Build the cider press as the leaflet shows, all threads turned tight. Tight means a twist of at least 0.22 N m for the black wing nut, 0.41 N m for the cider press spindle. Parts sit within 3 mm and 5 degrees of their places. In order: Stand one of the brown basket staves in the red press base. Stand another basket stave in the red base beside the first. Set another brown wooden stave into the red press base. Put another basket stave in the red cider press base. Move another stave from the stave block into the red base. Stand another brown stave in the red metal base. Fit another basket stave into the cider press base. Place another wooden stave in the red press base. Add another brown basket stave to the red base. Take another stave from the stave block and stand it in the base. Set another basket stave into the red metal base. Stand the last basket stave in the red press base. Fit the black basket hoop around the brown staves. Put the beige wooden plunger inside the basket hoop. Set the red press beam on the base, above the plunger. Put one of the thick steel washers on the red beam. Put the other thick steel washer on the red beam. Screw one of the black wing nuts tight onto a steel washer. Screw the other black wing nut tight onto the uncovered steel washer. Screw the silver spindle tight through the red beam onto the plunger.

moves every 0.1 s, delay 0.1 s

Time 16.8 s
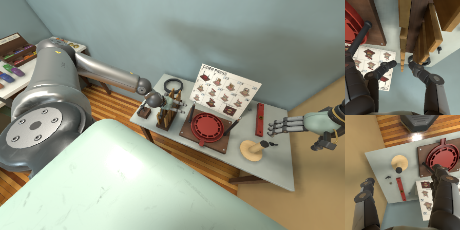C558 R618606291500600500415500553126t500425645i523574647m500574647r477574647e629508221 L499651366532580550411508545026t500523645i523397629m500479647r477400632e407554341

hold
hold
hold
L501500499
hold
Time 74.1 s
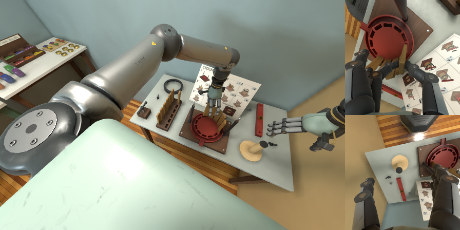C558 R618607291500600500415500553126t500425645i523574647m500574647r477574647e629509221 L561646361501600491490509599005t500512644i523421645m500489646r477422645e494545343

L496499500
hold
hold
hold
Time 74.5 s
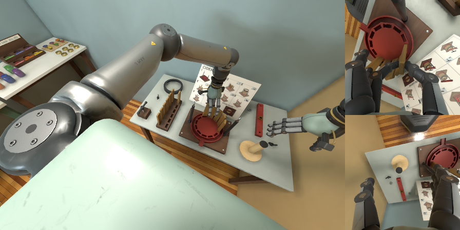C558 R618607291500600500415500553126t500425645i523574647m500574647r477574647e629509221 L560646361501600491490509599005t500512644i523421645m500489646r477422645e493545344

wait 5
L499499499
hold
hold
hold
L499501499
L500503500499500500500
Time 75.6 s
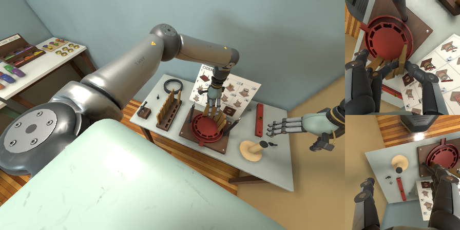C558 R618607291500600500415500553126t500425645i523574647m500574647r477574647e629509221 L560646361501600491490509599005t500512644i523421645m500489646r477422645e494545344

L500503500499500501500
L500501500499500501500
L500501499
L499501500
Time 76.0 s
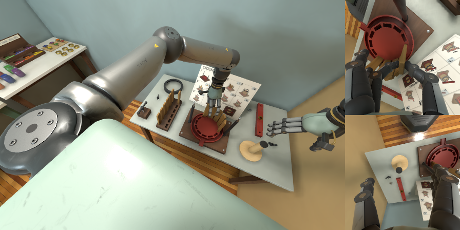C558 R618607291500600500415500553126t500425645i523574647m500574647r477574647e629509221 L561647361500599490490510599005t500512644i523421645m500489646r477422645e496547342

hold
L498500500
hold
L499499499
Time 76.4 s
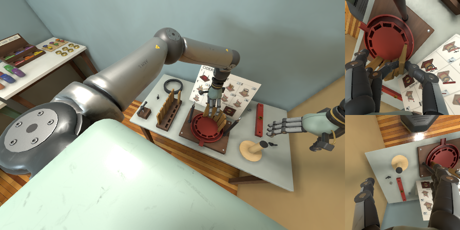C558 R618607291500600500415500553126t500425645i523574647m500574647r477574647e629509221 L561648361500599490490510599005t500512644i523421645m500489646r477422645e497547342

hold
hold
L498501499
L498504499
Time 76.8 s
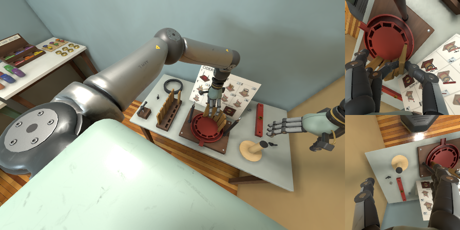C558 R618607291500600500415500553126t500425645i523574647m500574647r477574647e629509221 L561648361500599490490510599005t500512644i523421645m500489646r477422645e497547342

L498506499
L498507499
L498509499
L499511499
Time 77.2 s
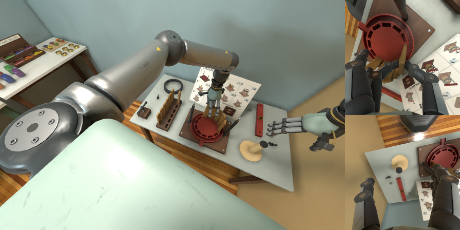C558 R618607291500600500415500553126t500425645i523574647m500574647r477574647e629509221 L561650361500599490490510599005t500512644i523421645m500489646r477422645e497549342

L499511500
L498509500
L498505499
hold
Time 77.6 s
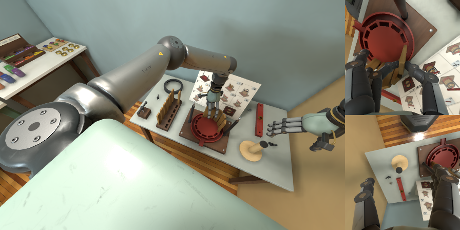C558 R618607291500600500415500553126t500425645i523574647m500574647r477574647e629509221 L561655361500599490490510599005t500512644i523421645m500489646r477422645e498552341

hold
hold
Lt500482491i500501500m500528484
L498500499t500494498m500511496
Lt500501500i500499500m500500501
